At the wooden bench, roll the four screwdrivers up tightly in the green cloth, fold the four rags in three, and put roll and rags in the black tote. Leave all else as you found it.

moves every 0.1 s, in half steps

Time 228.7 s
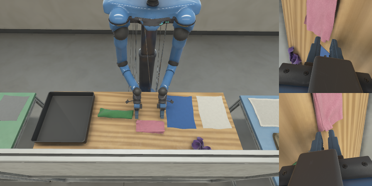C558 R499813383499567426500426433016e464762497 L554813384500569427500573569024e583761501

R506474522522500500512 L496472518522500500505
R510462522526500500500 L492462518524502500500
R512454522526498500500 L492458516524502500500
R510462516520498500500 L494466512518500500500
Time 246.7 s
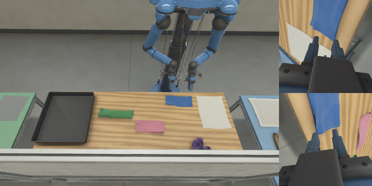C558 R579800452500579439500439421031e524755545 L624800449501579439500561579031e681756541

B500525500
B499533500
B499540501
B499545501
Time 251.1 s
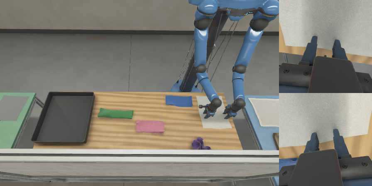C558 R652816391501600500500500400035e633747469 L697816390500600500501500600037e716746468

R500530498 L500528498
R500522502 L500520502
R500512502 L500512502
R500506500
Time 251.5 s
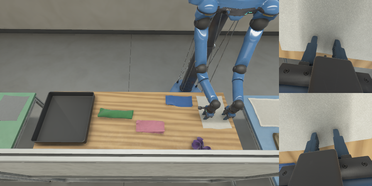C558 R652820391501600500500500400035e634745467 L697820391500600500501500600037e716745466

L500502498
hold
hold
hold
hold
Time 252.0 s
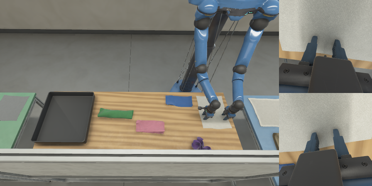C558 R652821390501600500500500400035e634745467 L697821390500600500501500600037e716745466

hold
hold
R502500502
hold
hold
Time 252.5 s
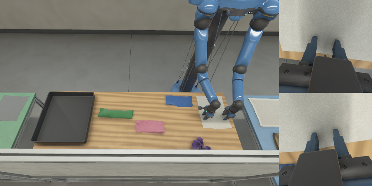C558 R652821391501600500500500400035e634745467 L697821390500600500501500600037e716745466

hold
R500502500 L500500502
R500506500 L500504502
R500508500 L500504500
R500510500
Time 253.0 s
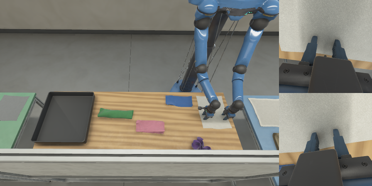C558 R652821391501600500500500400035e634745467 L697821390500600500501500600037e716745466

L500502500500500500497
R500508500 L500502498500500500496
L500504498500500500509
hold
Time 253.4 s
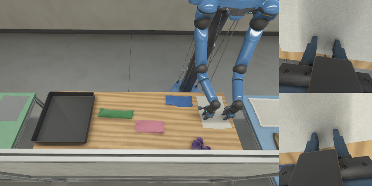C558 R652821391500600500500500400035e634745466 L697821391500600500501500600036e716745466

R500508502500500500495 L500506498500500500504
hold
R500508500
L500504500500500500490
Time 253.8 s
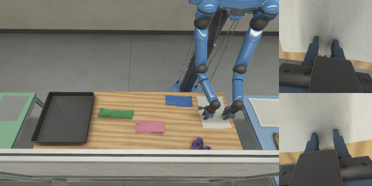C558 R652821391500600500500500400030e634745466 L697821390500600500501500600030e716744466

hold
L500504500500500500510
hold
hold
hold
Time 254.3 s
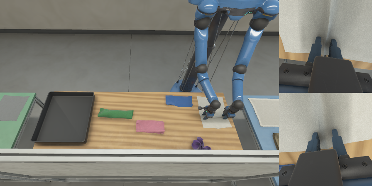C558 R652821391500600500500500400030e634745466 L697821390500600500501500600023e716745466

hold
L500506500
hold
hold
L500504500
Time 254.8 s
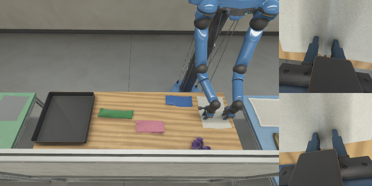C558 R652821391500600500500500400030e634745466 L697821390500600500501500600031e716745466

hold
hold
L500506500
hold
R500510502
L500504500
hold
R500508500 L500506500
hold
hold
hold
L500504500
hold
hold
L500506500
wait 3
R500510502
L500504500
R500508502
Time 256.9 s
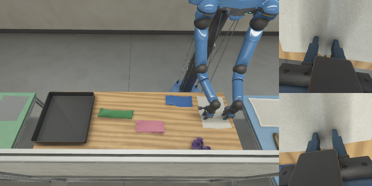C558 R652821391500600500500500400030e634745466 L697821390500600500501500600031e716745466

hold
L500506500
hold
hold
R500510500 L500504500
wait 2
R500508502 L500506500
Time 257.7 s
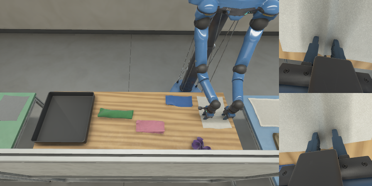C558 R652821391500600500500500400030e634744466 L697821390500600500501500600031e716745466

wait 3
R500510502 L500504500
hold
hold
L500506500
R500508502500500500495 L500506502500500500494
R500508504 L500506504
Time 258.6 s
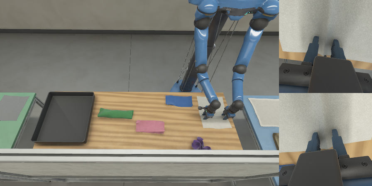C558 R652821391500600499500499400030e634745466 L697821391500600499501501600031e716745466

R500510508500500500490 L500506506502500500490
R500510510 L500504506
R500510508502500500490 L500504506500500500494
R498510508 L500506506
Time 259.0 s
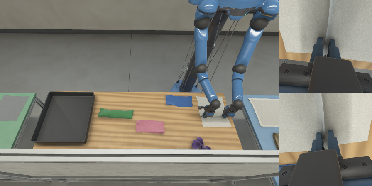C558 R652821392500600500500500400014e634745467 L697821392500600500501500600015e716746467

R498508508500500500497 L500506506500500500495
R500508510 L500506508
R500508510502500500497 L500506508502500500497
R500508510 L500506508
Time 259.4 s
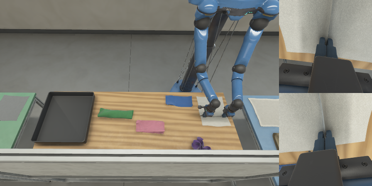C558 R652821393500600500500500400006e634747469 L697821393500600500501500600005e716747468

R498508510500500500495 L500506508500500500495
R498508510 L500506510
R500508510 L500504510
R500508510 L500506508
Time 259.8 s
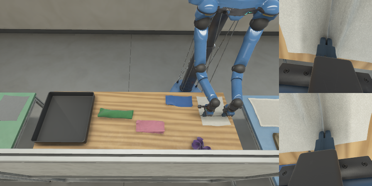C558 R652821394500600499500499400002e633748471 L696821394500600499501501600002e717748470

R500508510 L502506506
hold
hold
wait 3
R500502508 L500502506500500500500
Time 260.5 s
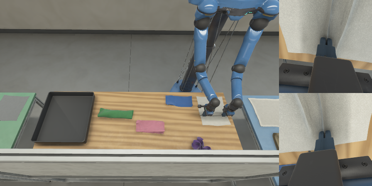C558 R652821395500600499500499400002e633748471 L696821395500600499501501600002e717748471

R500496512498500500500 L500496510496498500500
R500486516492500500500 L502486514492498500500
R500474522488500500500 L502474520488500500500
R500470528488500500500 L500470526486500500500
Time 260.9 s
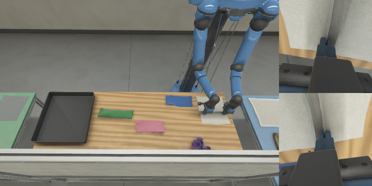C558 R652817399500600493500493400002e632752479 L697817398500600493500507600002e718752478

R500470528488500500500 L500470530486500500500
R500472528486500500500 L500472528486500500500
R500474528482500500500 L500474526484500500500
R500474530480500500500 L502474528480500500500
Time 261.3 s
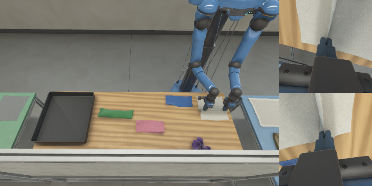C558 R652811405500598481500481402002e630758491 L697811404500598481500519598002e721758490

R500472532478500500500 L502472532478500500500
R500474534478500500500 L500474534478500500500
R500478534478500500500 L500478534478500500500
R500486536478500500500 L500486536478500500500
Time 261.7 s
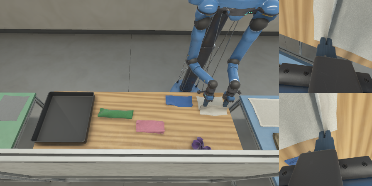C558 R652806412500594465500465406002e626761506 L697806412500593464500536593002e724761505

R500492536476500500500 L502492536476500500500
R500494536476500500500 L502494538476500500500
R500496538476500500500 L500496540476500500500
R500502540478500500500 L500502538478500500500
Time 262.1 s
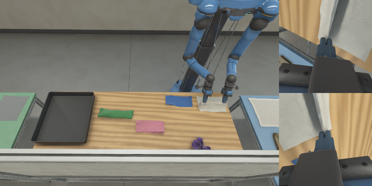C558 R653805421500586449500449414002e621763521 L697805420500586448500552586002e731762521

R500506538478500500500 L502506538478500500500
R500512536478500500500 L502512536478500500500
R500518536480500498500 L500518536480500500500
R500520534480500498500 L500522534480500500500
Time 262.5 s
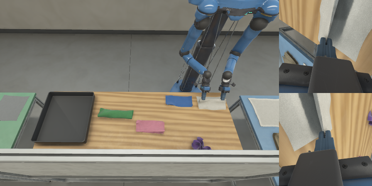C558 R653808429500577436499436423002e613761534 L697808429500577436500564577002e738761533

R500522532482500500500 L502522532482500500500
R500520530486500500500 L502520530486500500500
R500518528490500500500 L502516526490500500500
R500518526492500500500 L502518526492500500500
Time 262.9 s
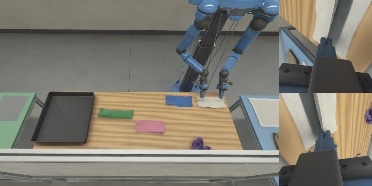C558 R653812435500570428500428430002e606759540 L698812435499570428500572570002e745759539

R500518524492500500500 L500518524492500500500
R500516522492500500500 L500518522492500500500
R498516520492500500500 L502514520492500500500
R498512514 L502512514
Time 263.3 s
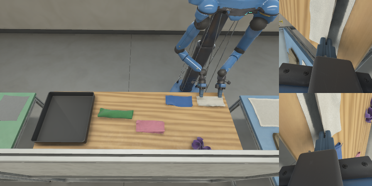C558 R653815440500566425500425434002e602757542 L698815440499565424500576565002e750757541

R500508510498500500500 L500508508498500500500
hold
hold
hold
hold
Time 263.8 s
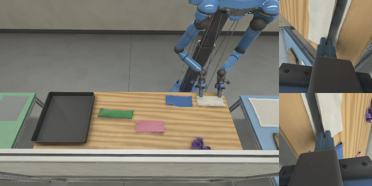C558 R653816441500565424500424435002e600757542 L698816440499565424499576565002e751757541

hold
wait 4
R500500500498500500512 L502500502498500500512
hold
L500500500
